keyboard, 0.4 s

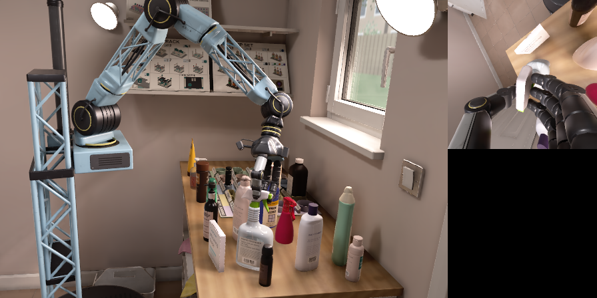R 122 405 1034, -18 88 -43, 35 47 81, 21, tips 0 -19 174, 30 25 178, 0 25 177, -30 18 178. Camera 644, 1 25 97, 100 -4 0

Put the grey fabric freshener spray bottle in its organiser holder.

> d2 r94 w6 q8 x15 ring 0 -1 -1
